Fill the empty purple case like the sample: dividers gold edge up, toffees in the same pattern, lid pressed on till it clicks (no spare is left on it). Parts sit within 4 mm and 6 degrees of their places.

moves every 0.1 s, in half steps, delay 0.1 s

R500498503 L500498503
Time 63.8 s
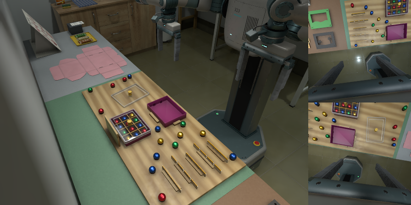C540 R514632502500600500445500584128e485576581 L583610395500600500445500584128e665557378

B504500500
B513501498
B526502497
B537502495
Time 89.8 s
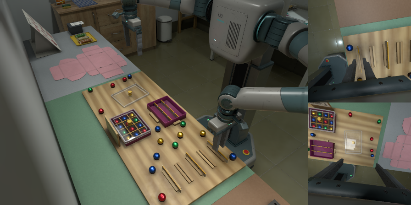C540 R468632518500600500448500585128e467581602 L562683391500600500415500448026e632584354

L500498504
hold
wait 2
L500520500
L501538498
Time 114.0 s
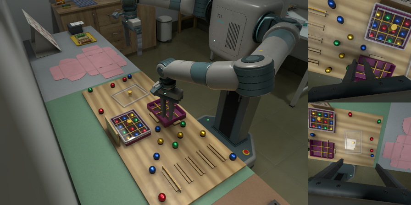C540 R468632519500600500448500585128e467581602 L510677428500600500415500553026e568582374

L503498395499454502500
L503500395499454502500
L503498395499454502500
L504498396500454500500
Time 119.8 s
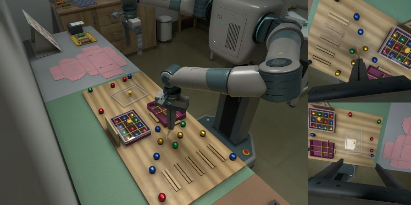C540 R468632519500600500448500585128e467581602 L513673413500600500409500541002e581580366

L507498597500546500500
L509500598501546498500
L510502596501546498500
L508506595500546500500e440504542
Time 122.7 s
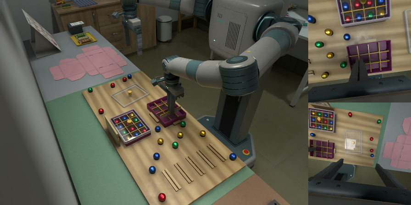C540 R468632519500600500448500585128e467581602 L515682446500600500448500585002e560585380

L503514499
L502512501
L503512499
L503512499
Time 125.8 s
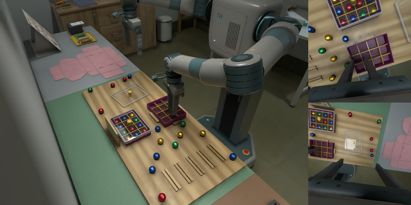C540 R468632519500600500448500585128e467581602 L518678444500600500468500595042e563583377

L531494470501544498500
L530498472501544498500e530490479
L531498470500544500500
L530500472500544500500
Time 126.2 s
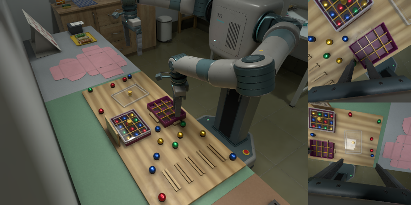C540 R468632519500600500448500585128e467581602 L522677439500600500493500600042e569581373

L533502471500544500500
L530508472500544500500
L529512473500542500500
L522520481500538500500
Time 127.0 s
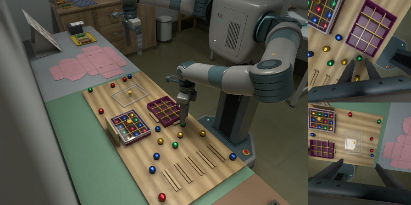C540 R468632519500600500448500585128e467581602 L530681432500600500538500592042e577583368

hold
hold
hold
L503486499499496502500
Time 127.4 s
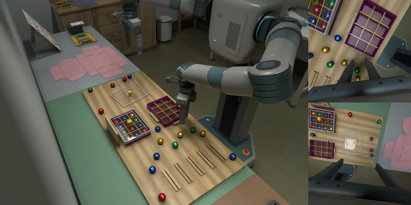C540 R468632519500600500448500585128e467581602 L530682432500600500540500592042e577583368

L503474499500490500500
L505468496500480500500
L510472492500470500500
L515488488500462500500e513490494
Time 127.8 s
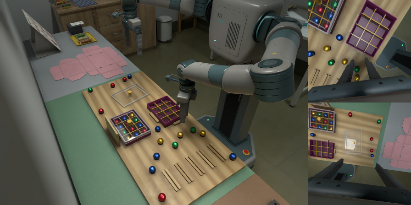C540 R468632519500600500448500585128e467581602 L530679432500600500535500594042e578581368

L517504487500458500500e514502492
L514518490500456500500
L510526495500458500500
L505528496500464500500
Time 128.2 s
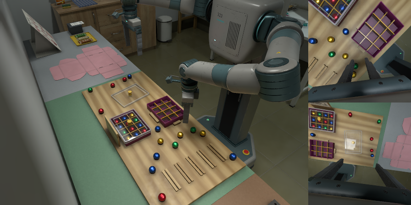C540 R468632519500600500448500585128e467581602 L532678430500600500512500599042e580581366

L503526499498470499500
L503518499
hold
hold
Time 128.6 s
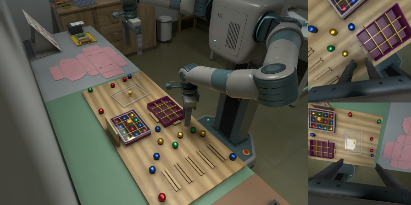C540 R468632519500600500448500585128e467581602 L533683429501600500494500600042e580585366

hold
L519500486501490503500
L535500470501480503500
L549500460502472501500
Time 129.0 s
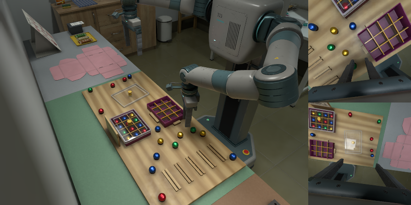C540 R468632519500600500448500585128e467581602 L534683428500600500490500600042e580585366

L549498460500472500500
L535498470500480500500
hold
hold
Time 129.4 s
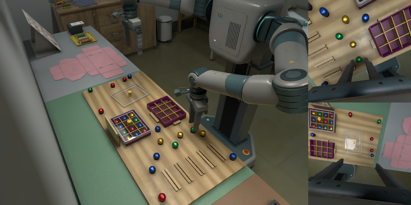C540 R469632518500600500448500585128e467581602 L541683422499600500476500597042e591586361

hold
hold
hold
L502518501
L502534501e487518506
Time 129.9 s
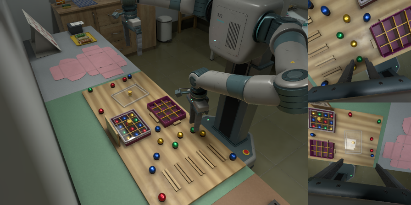C540 R468632519500600500448500585128e467581602 L541683422500600500475500597042e592586361

L503534499
hold
hold
L502500501
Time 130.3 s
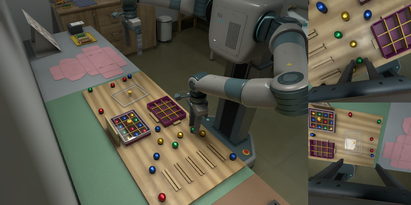C540 R468632518500600500448500585128e467581602 L541688422500600500476500597042e591588361

L502500501500500500481
hold
hold
hold
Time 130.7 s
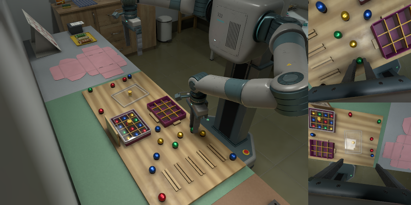C540 R468632519500600500448500585128e467581602 L541688422500600500476500597028e591588361

L503496499500500500494
L503480499
L501458503500498500500
L492432516500494500500
L482418536500490500500
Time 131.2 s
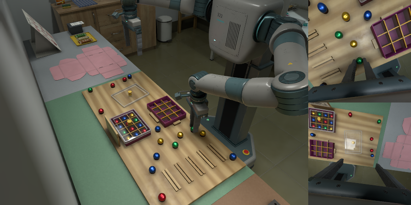C540 R468632518500600500448500585128e467581602 L541686422500600500475500597027e591587361

L467428564500486500500
L452452590500484500500e401472551
L443476606500482500500e384486564
L438490612500482500500e376494576
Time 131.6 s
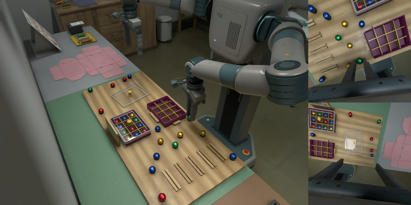C540 R469632518500600500448500585128e467580602 L536674430500600500468500595027e583580365

L440496614500482500500
L440498614502482501500
L443508613502480501500
L444518607502480501500
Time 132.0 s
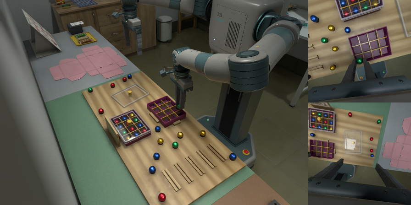C540 R468632519500600500448500585128e467580602 L525673449501600499458501591027e562580378

L458540582502484501500
L471558553501486503500e455544549
L489558524
L497546508
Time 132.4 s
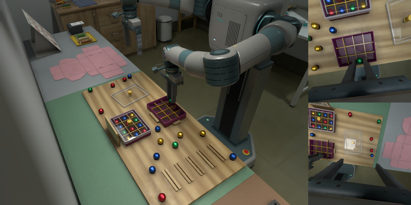C540 R468632519500600500448500585128e467580602 L517679465501600500449501586027e549586391

L502522501
L503510499500500500500
hold
hold
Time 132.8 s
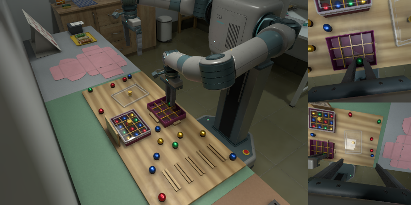C540 R468632519500600500448500585128e467581602 L516685466500600500447500585027e548589392

hold
hold
L504498500
L506498502
hold
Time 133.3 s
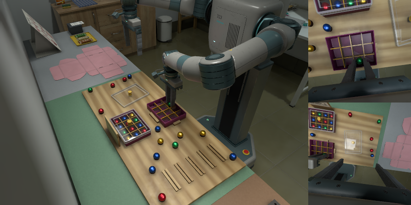C540 R468632519500600500448500585128e467581602 L516685466500600500447500585027e548590392

L505498503500500500515
hold
hold
hold
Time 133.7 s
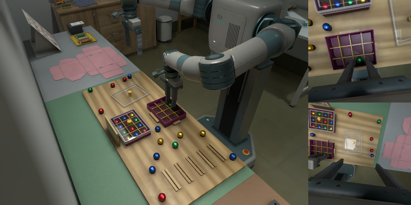C540 R468632519500600500448500585128e467581602 L516685466500600500448500585042e547590392

L502496497
L500480496
L498462489
L486450463
L471452430
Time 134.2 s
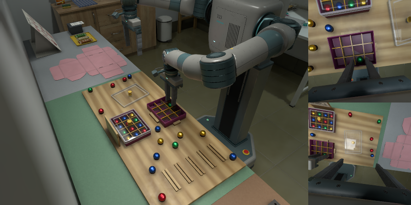C540 R468632519500600500448500585128e467581602 L516681465500600500447501585042e548588392

L459464401
L454480386
L451492379
L451498379e546502458
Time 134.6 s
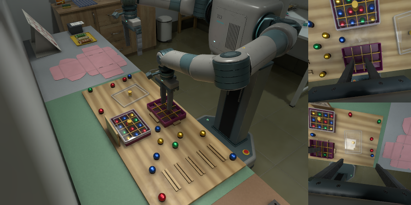C540 R468632519500600500448500585128e467581602 L509676449500600500448500585042e555584384

L452504382e538504467
L455510388e532510473
L468520416e521514482
L479528447
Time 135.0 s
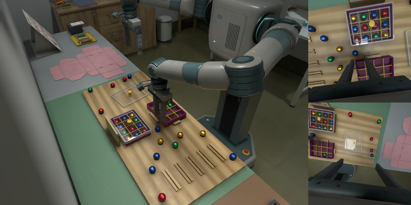C540 R468632519500600500448500585128e467581602 L501677429501600500447500585042e563584378

L492524476
hold
hold
hold
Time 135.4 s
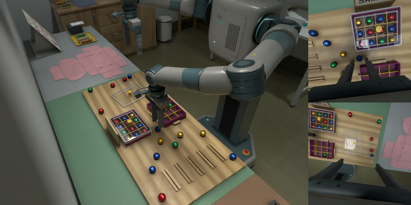C540 R468632519500600500448500585128e467582602 L499681425500600500447500585042e564587377

hold
hold
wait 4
Re498494499 L501514498
L501528498
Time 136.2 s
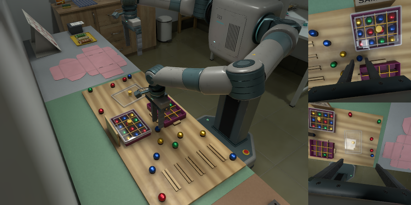C540 R468632519500600500448500585128e467582602 L499681425500600500447500585042e564587377

L501540498
L500540500502500501500
L500528500
hold
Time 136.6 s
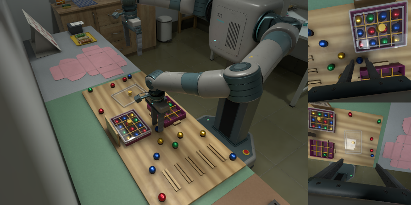C540 R468632519500600500448500585128e467581602 L499687425500600500447500585042e563589377

hold
hold
L503498499499500502480
L503498499
hold
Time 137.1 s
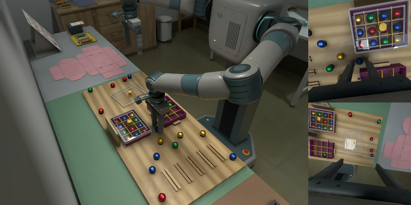C540 R468632519500600500448500585128e467581602 L498688425500600500447500585035e563591377

L503498499500500500500
L503494499
L503476499500500500495
L501454503
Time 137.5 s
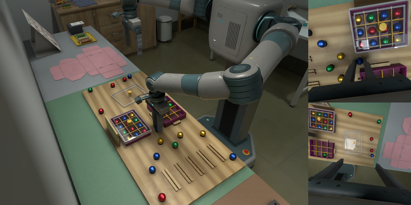C540 R468632519500600500448500585128e467581602 L499688425500600500447500585027e563591377

L502426515
L502412534
L502424572
L500452604e449472546
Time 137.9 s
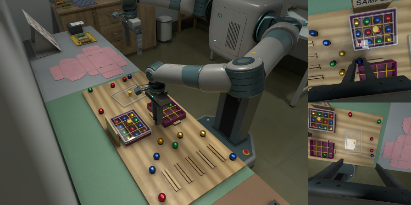C540 R468632519500600500448500585128e467581602 L498676428499600500447500585027e563585377

L501486626e431492565
L500510628e432506566
L501540600e441530560
L502562568e459544543
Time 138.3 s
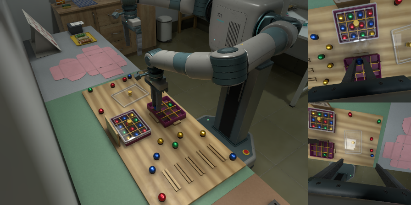C540 R468632519500600500448500585128e467580602 L498674448500600499447501585027e553581386

L503562533
L504550512
L503526502
hold
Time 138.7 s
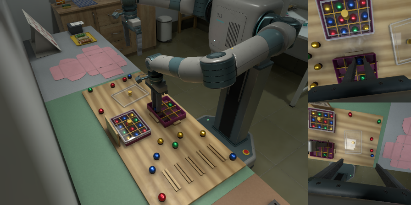C540 R468632519500600500448500585128e467581602 L498684454500600500447500585027e548588391

L502502501
hold
hold
hold
L503498499500500500515
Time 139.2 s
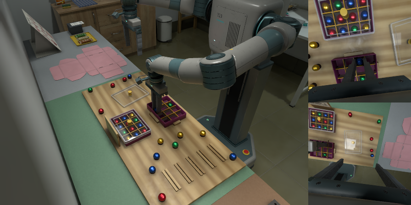C540 R468632519500600500448500585128e467581602 L498685454500600500447500585027e548589392

hold
hold
hold
L504488498
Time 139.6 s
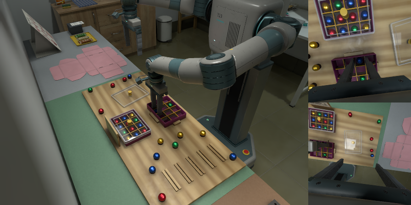C540 R468632519500600500448500585128e467581602 L498685454500600500447500585042e548589392

L506468494
L520454472
L542452441
L562464409
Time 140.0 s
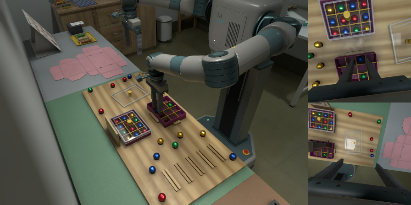C540 R468632519500600500448500585128e467581602 L499680452500600500448500585042e549586390

L575478393e591480416
L579490387e601488415
L579496387e604492422
L579504387e607498428
